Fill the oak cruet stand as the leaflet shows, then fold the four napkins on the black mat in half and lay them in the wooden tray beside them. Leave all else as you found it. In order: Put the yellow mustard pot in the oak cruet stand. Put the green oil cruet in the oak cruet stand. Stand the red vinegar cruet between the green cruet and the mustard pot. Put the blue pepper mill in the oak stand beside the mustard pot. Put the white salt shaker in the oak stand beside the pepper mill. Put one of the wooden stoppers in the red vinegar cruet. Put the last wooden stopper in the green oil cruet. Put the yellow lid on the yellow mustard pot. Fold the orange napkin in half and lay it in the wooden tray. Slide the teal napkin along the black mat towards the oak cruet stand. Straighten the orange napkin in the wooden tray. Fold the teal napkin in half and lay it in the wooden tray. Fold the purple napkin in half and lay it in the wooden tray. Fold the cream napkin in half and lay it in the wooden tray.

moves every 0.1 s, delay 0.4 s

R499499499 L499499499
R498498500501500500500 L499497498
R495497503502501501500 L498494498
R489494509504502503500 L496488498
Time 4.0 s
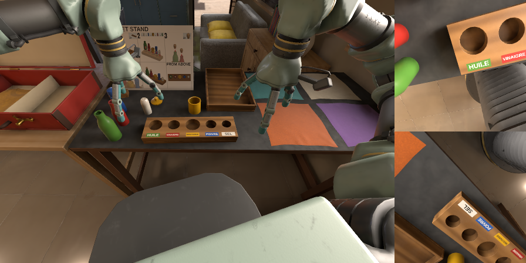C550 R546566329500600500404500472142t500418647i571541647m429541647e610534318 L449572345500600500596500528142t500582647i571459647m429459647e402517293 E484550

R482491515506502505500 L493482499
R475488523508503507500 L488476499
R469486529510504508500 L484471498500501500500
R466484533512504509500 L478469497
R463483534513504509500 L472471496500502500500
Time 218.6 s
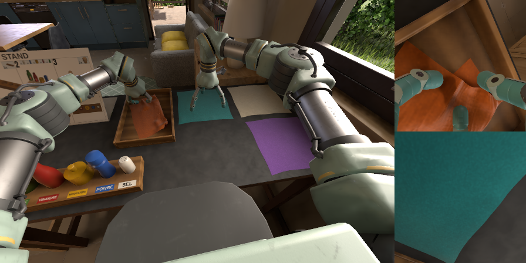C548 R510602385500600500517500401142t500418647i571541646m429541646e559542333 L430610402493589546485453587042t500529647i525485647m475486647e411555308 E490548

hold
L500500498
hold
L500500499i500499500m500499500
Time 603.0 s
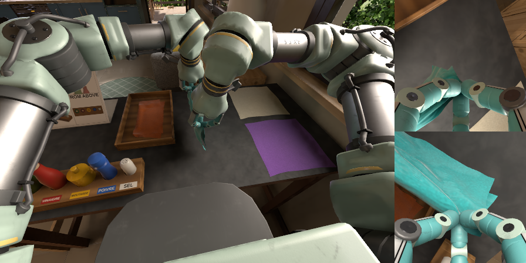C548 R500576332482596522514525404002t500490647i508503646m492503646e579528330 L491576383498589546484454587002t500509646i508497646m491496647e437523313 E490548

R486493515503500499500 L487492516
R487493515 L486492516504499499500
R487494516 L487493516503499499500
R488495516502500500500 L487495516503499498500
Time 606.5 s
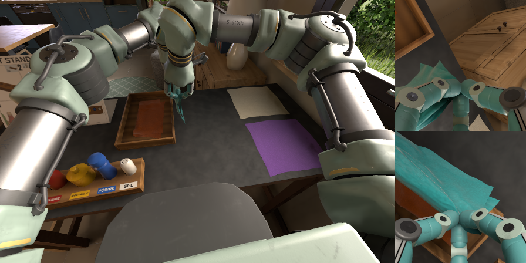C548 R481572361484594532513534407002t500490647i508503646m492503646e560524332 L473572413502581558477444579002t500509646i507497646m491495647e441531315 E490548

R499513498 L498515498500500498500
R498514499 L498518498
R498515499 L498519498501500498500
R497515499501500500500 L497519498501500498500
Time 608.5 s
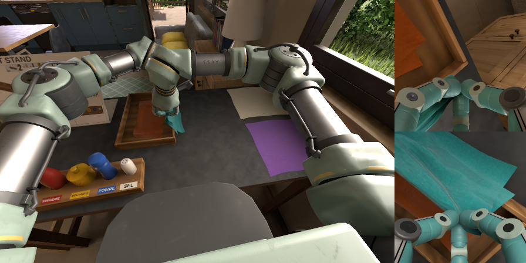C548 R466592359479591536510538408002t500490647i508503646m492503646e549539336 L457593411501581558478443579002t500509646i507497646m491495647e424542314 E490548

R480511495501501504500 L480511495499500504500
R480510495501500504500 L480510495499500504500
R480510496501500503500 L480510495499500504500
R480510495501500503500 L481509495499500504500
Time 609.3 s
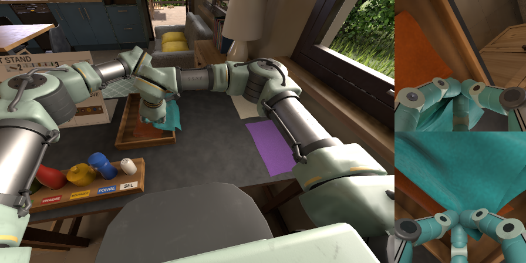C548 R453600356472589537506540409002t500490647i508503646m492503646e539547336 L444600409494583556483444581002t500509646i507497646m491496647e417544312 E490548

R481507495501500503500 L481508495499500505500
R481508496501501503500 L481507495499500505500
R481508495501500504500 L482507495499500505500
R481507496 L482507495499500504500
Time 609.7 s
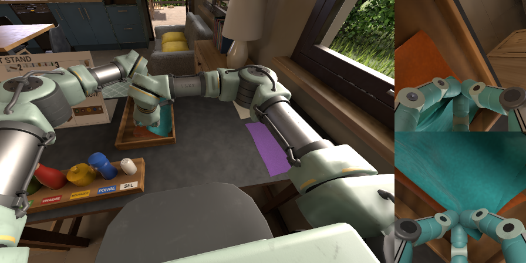C548 R446603355469587538505541409002t500490647i508503646m492503646e534550335 L438603408490583555486444582002t500509646i507497646m491496647e414545311 E490548

R482507495501500503500 L482507495499500504500
R484506496500500503500 L484506496499500504500
R487505496 L487505496499500503500
R490503497500500502500 L491503497499500503500
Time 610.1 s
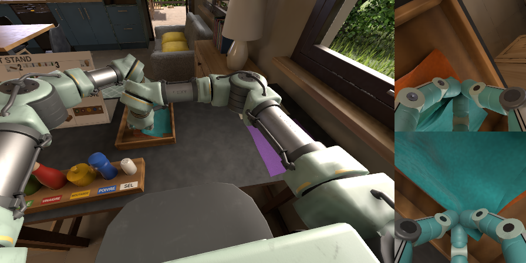C548 R440606354466586539503542409002t500490647i508503646m492503646e530553334 L431606407486583554489445583002t500509646i508497646m491496647e412546310 E490548

R494502498 L494502497
L497500498
hold
hold
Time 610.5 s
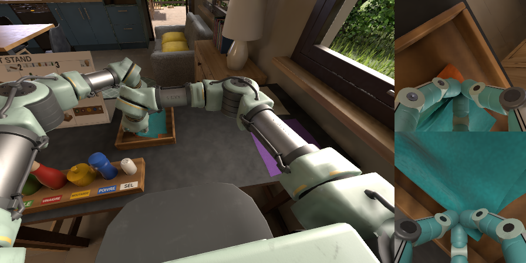C548 R435608353464585539502542409002t500490647i508503646m492503646e526556333 L426608406483583553491446583002t500509646i508497646m491496647e410547310 E490548

hold
hold
hold
R502498499 L502498499
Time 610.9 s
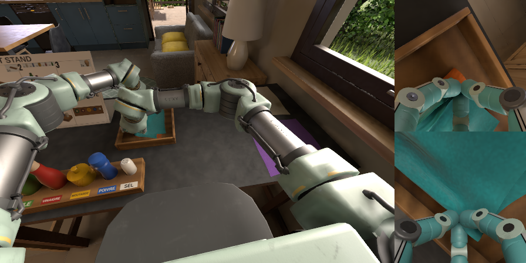C548 R434608353464585539502542409002t500490647i508503646m492503646e525557332 L425609405482583552491446584002t500509646i508497646m491496647e410547310 E490548

hold
R503498499 L502498500
hold
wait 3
R500498499
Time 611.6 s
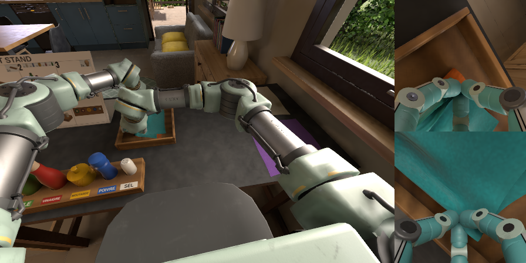C548 R434608353464585539502542409002t500490647i508503646m492503646e526557333 L426609406482583552491446584002t500509646i508497646m491496647e410547310 E490548

R499499499 L500499498
R498499498 L498499498500500501500
R496500498500500501500 L496500497
R495501498 L495501497
R495501498 L494501497500500501500
R495501498 L494501498500500502500
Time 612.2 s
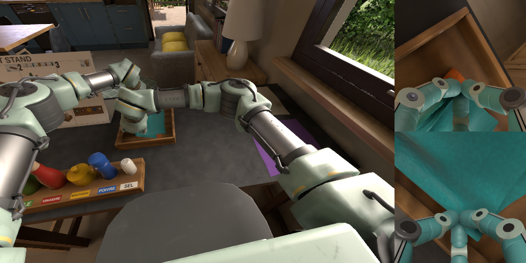C548 R434608353464585539501542409002t500490647i508503646m492503646e525557332 L425609406482583552491446584002t500509646i508497646m491496647e410547310 E490548

R495501498500500501500 L494501498
R494501498 L495501498500500502500
R495501498 L495501497
R496500498500500501500 L496500497
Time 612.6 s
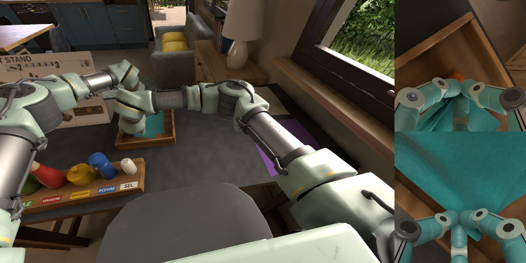C548 R432609353463584539501542409002t500490647i508503646m492503646e524557332 L423610405481583552492446584002t500509646i507497646m491496647e409547309 E490548

R497500498 L497500498500500501500
hold
hold
hold
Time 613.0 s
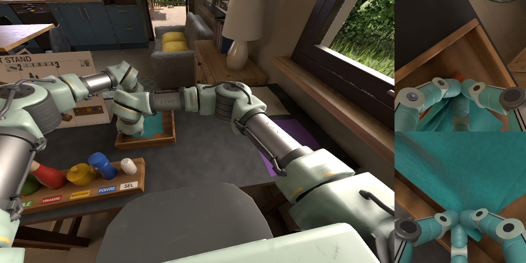C548 R430610352463584539501542409002t500490647i508503646m492503646e522558331 L421610405480583552493446584002t500509646i507497646m491496647e408548309 E490548

Rt500496500i504505501m496504501 Lt500505501i505496501m497497500
Rt500487500i512510501m488509501 Lt500514501i513491501m489493500
Rt500486499i514511500m486510500 Lt500515500i514490500m488492499
R502498499t500492500i509505501m492505500 L502498498t500509500i509495500m492495500
Rt500499500i503501500m498501500 Lt500501500i502499500m498499500
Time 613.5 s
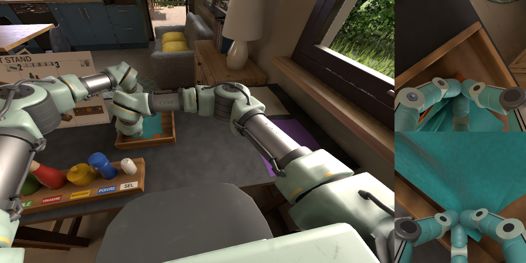C548 R429610352462584539501542409002t500490647i508503646m492503646e522559331 L421611405479583552493446584003t500509646i508497646m491496647e408548309 E490548

Ri499499500
hold
Ri499499500
hold
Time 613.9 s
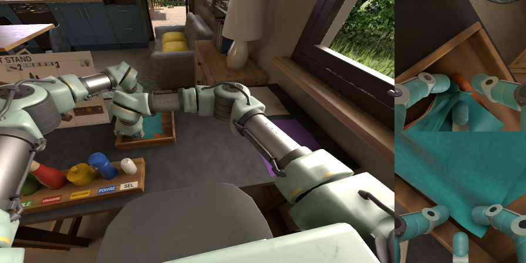C548 R429610352462584539501542409030t500477646i520512647m480512646e522559331 L421611405479583552493446584029t500523647i519489646m481489646e409548309 E490548

hold
L502498499
R502498499 L502497499
hold
R503498499 L502497499
hold
R502498500 L503497499
R502498500
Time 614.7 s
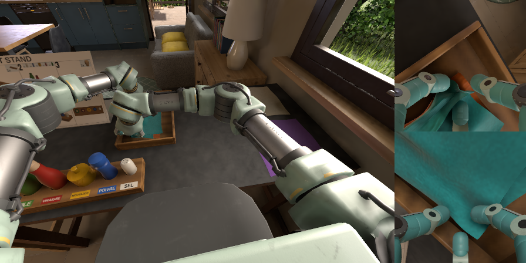C548 R430610352462584539501542409027t500479647i518511647m482511647e522558331 L421610405479583552493446584026t500521647i518489647m482490646e409548309 E490548

hold
R502497499
L502498498
R502498499
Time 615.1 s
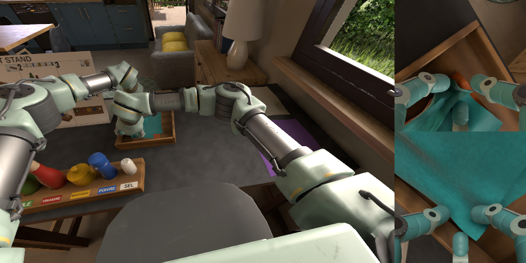C548 R430610352462584539501542409027t500479647i518511647m482511647e522558331 L421610405479583552493446584026t500521647i518489647m482490646e409547309 E490548

hold
L501498499
hold
hold
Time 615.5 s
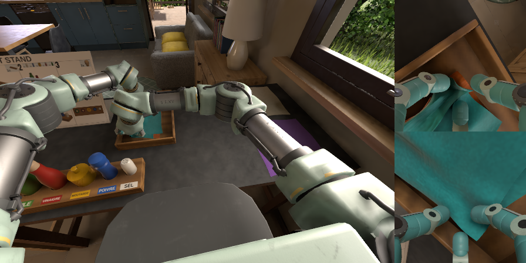C548 R430610352462584539501542409027t500479647i518511647m482511647e523558331 L422610405479583552493446584026t500521647i518489647m482490646e409547309 E490548

hold
R501497499 L501497498
R501495499 L501495498
R502492499 L502492498500500499500
R502489498500500499500 L502489498
R503486498 L502486498
R503483498500500498500 L502483498500500499500
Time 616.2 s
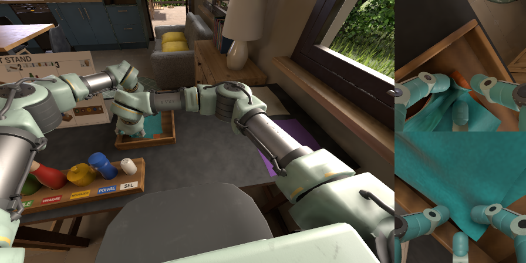C548 R430609353462584539501542409027t500479647i518511647m482511647e523558331 L422610405479583552493446584026t500521647i518489647m482490646e409547309 E490548

R504482498500500498500 L503482498500500498500
R505482498499500498500 L503481498
R508481498499499497500 L505482497500500498500
R512481497498499497500 L506482496500500497500
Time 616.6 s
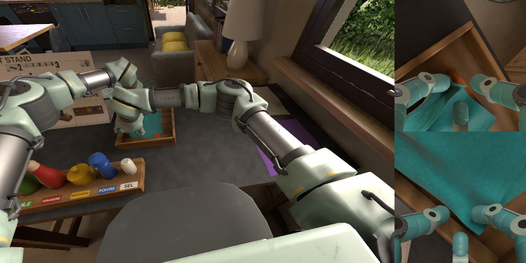C548 R431606352463585539501542409027t500479647i518511647m482511647e523555332 L422606405480583552493446584026t500521647i518489647m482490646e409545309 E490548

R517480496498499496500 L509481495500500497500
R522479495498499495500 L511479494499500496500
R525479494497499494500 L513479493499500496500
R527479493497499494500 L513479493499500496500
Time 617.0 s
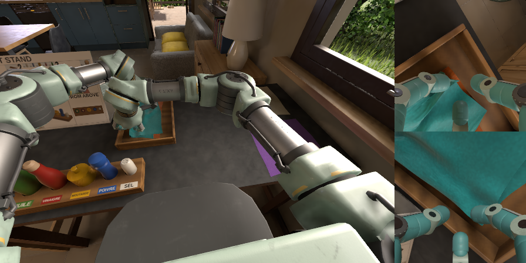C548 R433600352466586538503541409027t500479647i518511647m482511647e523550332 L423601405482584552491446584026t500521647i518489647m482490646e408542308 E490548

R527479493497499494500 L513479493499500496500
R528479493497499494500 L513480493499500496500
R526480493497499494500 L513482493498500496500
R523482494497499495500 L512483494499500496500
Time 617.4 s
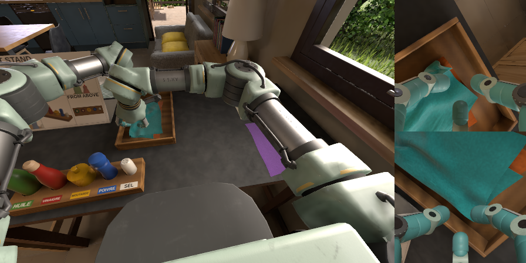C548 R440594350470589535506538408027t500479647i518511647m482511647e528544333 L427595403486585551489447584026t500521647i518489647m482490646e407538308 E490548

R518486495498500496500 L510486495499500497500
R513490496499500497500 L507490496
hold
hold
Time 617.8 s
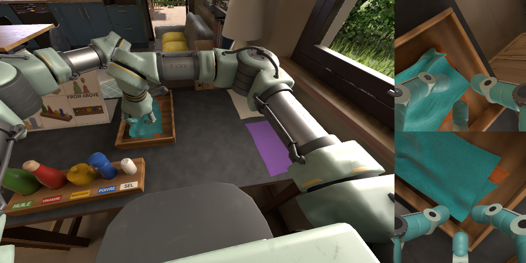C548 R448588348476592532510535407027t500479647i518511647m482511647e533537334 L431589401490586550486449585026t500521647i518489647m482490646e407535307 E490548

R502498499
R501498499
hold
hold
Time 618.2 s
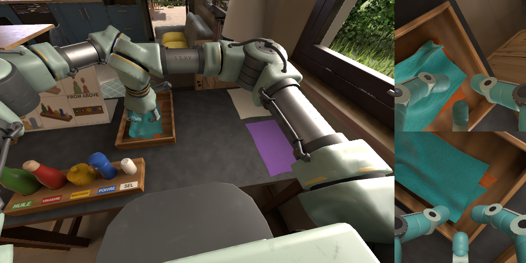C548 R451586348478593531511534407027t500479647i518511647m482511647e534535334 L432587401491586549486450585026t500521647i518489647m482490646e407534307 E490548

R504498499t500492500i507504500m493504500
R507498499499499499500t500483500i515508500m485508500
R514498499t500476500i521512500m479512500
R521498499499498498500t500474500i524514500m476514500
R530498499498497498500t500473500i525515500m475514500
R536498499498497497500t500473500i525515500m475514500
R541498499498496497500t500473499i525514499m475514499
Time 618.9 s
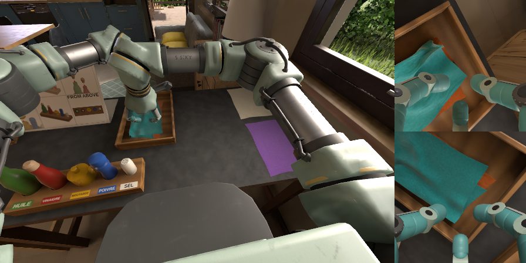C548 R452586348479593531511533406047t500468647i527515647m473515647e536534334 L432587401491586549486450585026t500521647i518489647m482490646e408534307 E490548

R543498499497496496500t500480499i519511499m481511499
R543497499497496496500
R543497499497496496500t500495500
R543498499497496496500t500499500
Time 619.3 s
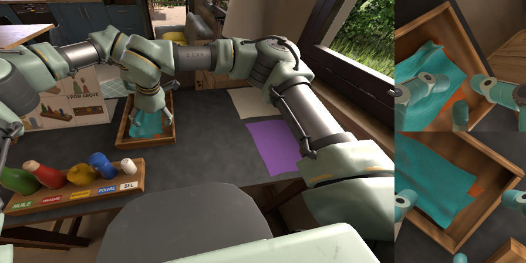C548 R462586348480594528515531406114t500434647i556533648m444532648e545534335 L432587401491586549486450585026t500521647i518489647m482490646e408534307 E490548

R544498499497496496500
R544498499497496496500
R544497499497496496500
R543497499497496496500
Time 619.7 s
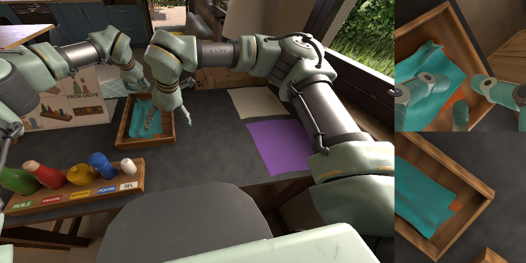C548 R475585348483595525520528406142t500418646i571541646m429541646e557532335 L432587401491586549486450585026t500521647i518489647m482490646e407534307 E490548

R543498499497496496500
R543498499497496496500
R543499499498496496500
R542499499498496496500e535503488
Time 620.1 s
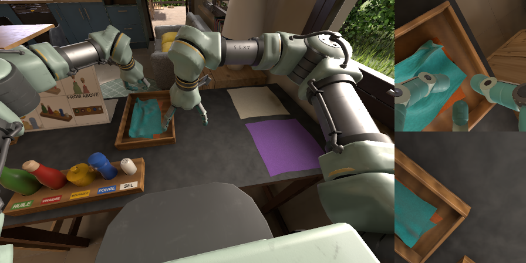C548 R489585348486597521526524406142t500418646i571541646m429541647e569531333 L432587401491586549486450585026t500521647i518489647m482490646e407534307 E490548

R542501498497496497500
R542503497497495497500
R542504497497495497500
R542505497498494497500
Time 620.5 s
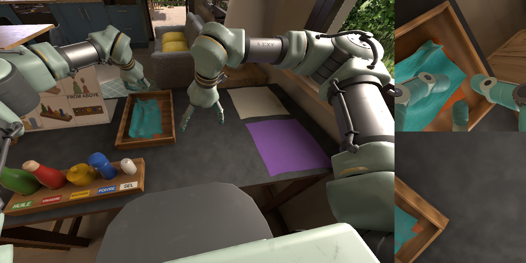C548 R503585348489598518531520407142t500418646i571541646m429541647e581531330 L432587401491586549486450585026t500521647i518489647m482490646e407534307 E490548

R542506497498494497500
R542507497497494497500
R542507497497495497500
R541507497497495497500
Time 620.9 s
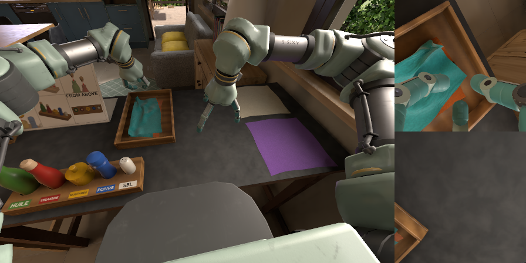C548 R517584347491599514536516408142t500418646i571541646m429541647e592531325 L432585401491586549486450585026t500521647i518489647m482490646e407533307 E490548

R541507496498495497500
R541508496498494497500
R541507496497494498500
R542507497497494498500
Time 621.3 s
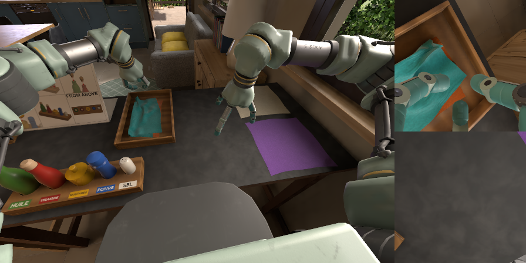C548 R531587347493599511543513410142t500418646i571541646m429541647e603532319 L432585401491586549486450585026t500521647i518489647m482490646e407533307 E490548

R542507497497494498500
R541507497498494497500
R541507496498494497500
R541507496497495497500
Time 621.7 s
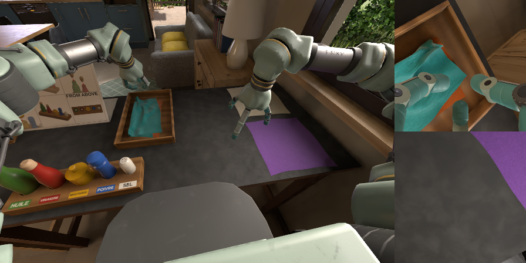C548 R544590346495600507549509413142t500418646i571541646m429541647e612534312 L432585401491586549486450585026t500521647i518489647m482490646e407533307 E490548

R541508496497495498500
R540508497497495498500
R538508497498495498500
R534509498498495498500
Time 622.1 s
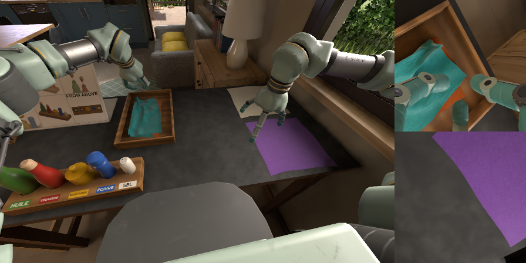C548 R558593345497600505555505416142t500418646i571541646m429541647e620536304 L432585401491586549486450585026t500521647i518489647m482490646e407533307 E490548

R530511498498496498500
R524514499499496499500
R520516500
R516517501500498500500
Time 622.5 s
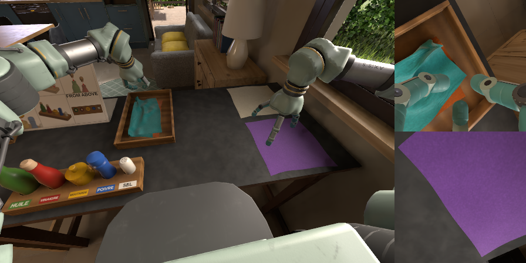C548 R571596345499600501559502420142t500418646i571541646m429541647e626539298 L432585401491586549486450585026t500521647i518489647m482490646e407533307 E490548

R513517501500498500500
R511516501
R508515500
R506514500
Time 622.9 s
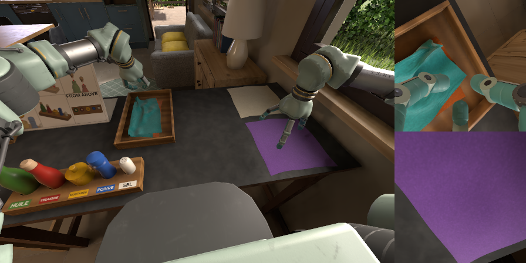C548 R579601345500600500563500422142t500418646i571541646m429541647e628541294 L432585401491586549486450585026t500521647i518489647m482490646e407533307 E490548

R503513499500499499500
R501512499
R500511499
R500510499
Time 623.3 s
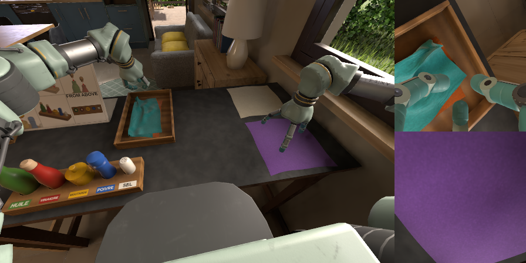C548 R582606346500600500564500423142t500418646i571541646m429541647e629544293 L432585401491586549486450585026t500521647i518489647m482490646e407533307 E490548

R499510499
R499509498
R499507498
R499504499
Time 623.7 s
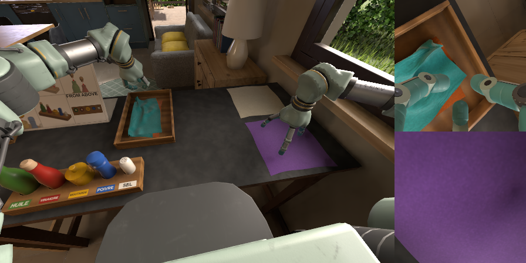C548 R583611346501600499564499424142t500418646i571541646m429541647e629545293 L432585401491586549486450585026t500521647i518489647m482490646e407533307 E490548

R500503499
hold
hold
hold
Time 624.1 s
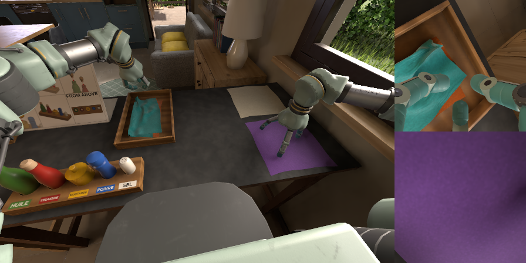C548 R583614346501600499564499424142t500418646i571541646m429541647e629546293 L432585401491586549486450585026t500521647i518489647m482490646e407533307 E490548

R498500499
R496500499
R493500498m501500500
R489500497i499499500
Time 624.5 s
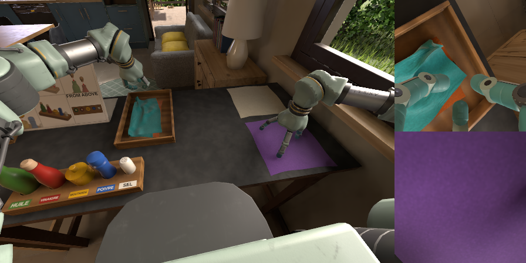C548 R583615346500600500565499424142t500418646i571541646m429541646e630546293 L432585401491586549486450585026t500521647i518489647m482490646e407533307 E490548

R485500497500500500500
R482500497
R481500497m499499500e491495513
R480500497t500499500m499498500e491495513
R480500497i500500501e491496513
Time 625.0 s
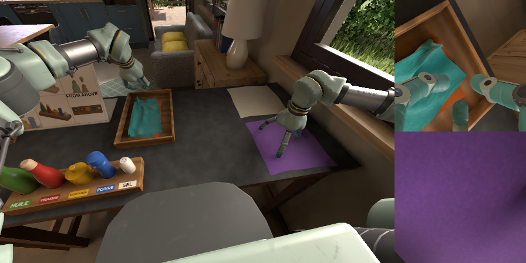C548 R581615346500600500564500423142t500418646i571541646m430542646e629546295 L432585401491586549486450585026t500521647i518489647m482490646e407533307 E490548

R481500496
R480500496i499500501m499497501
R480500496
R480500497i498499501
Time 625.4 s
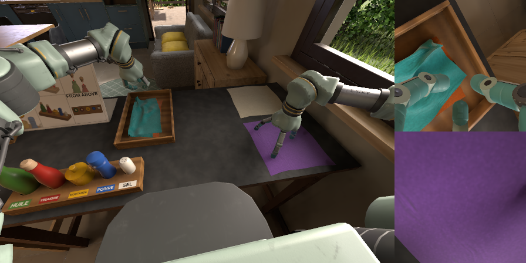C548 R576615345500600500564500423142t500418647i571541646m429542646e626545298 L432585401491586549486450585026t500521647i518489647m482490646e407533307 E490548

R480500497m498497500
R480500497
R480500497
R480500497
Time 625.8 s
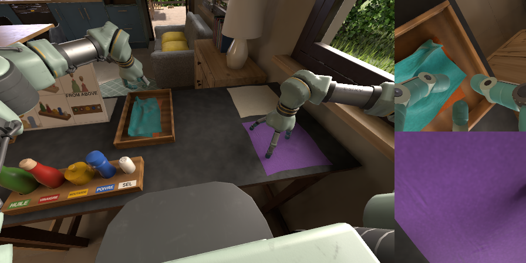C548 R570614344500600500564500423142t500418646i572542647m430542647e624544301 L432585401491586549486450585026t500521647i518489647m482490646e407533307 E490548

R480501496
R480501496i498499500
R481500496
R480500497t500500501
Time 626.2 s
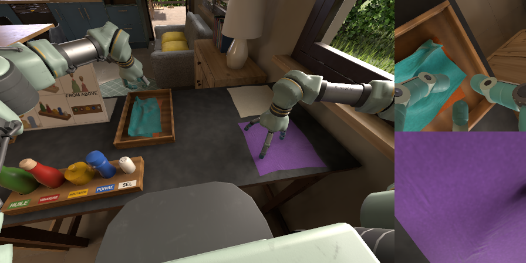C548 R565614344500600500564500423142t500418646i571542647m429541647e621544304 L432585401491586549486450585026t500521647i518489647m482490646e407533307 E490548

R480501497
R480501497i501500500
R480501496m499500500
R480501496t500499499m500501500
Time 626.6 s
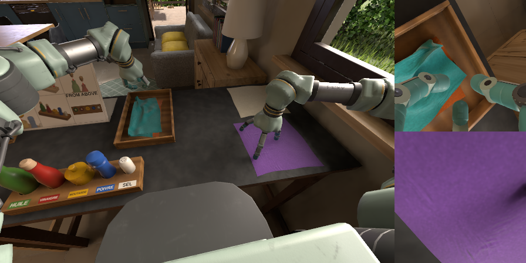C548 R559614343500600500564500423142t500418647i570541647m429540647e618544308 L432585401491586549486450585026t500521647i518489647m482490646e407533307 E490548

R480501496m501502500
R480501496
R480500496
R480500497
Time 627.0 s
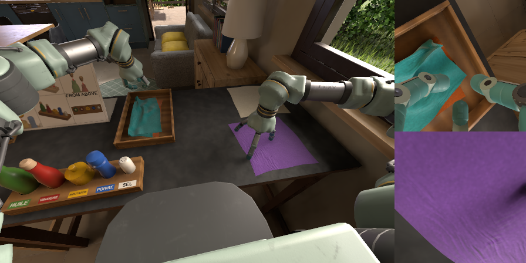C548 R553614343500600501564501423142t500418648i571541647m428539647e615544311 L432585401491586549486450585026t500521647i518489647m482490646e407533307 E490548

R480500497
R480500497
R481500497i498500501
R481501496
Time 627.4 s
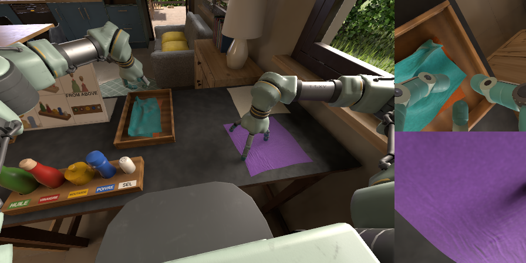C548 R547614342500600500564500423142t500418647i572541646m429541647e611544315 L432585401491586549486450585026t500521647i518489647m482490646e407533307 E490548

R481501496
R480501496t500500499
R480501496
R480500497
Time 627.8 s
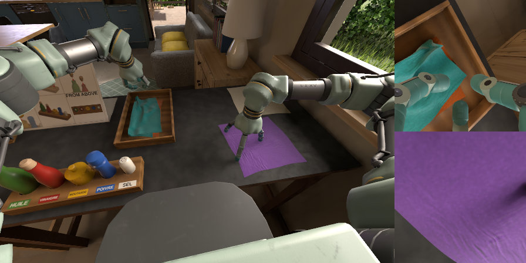C548 R542614341500600500564500423142t500418647i572541647m429541647e607544318 L432585401491586549486450585026t500521647i518489647m482490646e407533307 E490548

R480500497t500499500i497499501
R481500497
R484500497
R487500497
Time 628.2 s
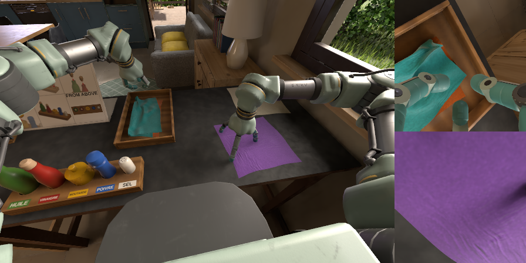C548 R536614340500600500564500423142t500419646i572542646m429541647e602544321 L432585401491586549486450585026t500521647i518489647m482490646e407533307 E490548

R491500498
R494501498i497499501
hold
hold
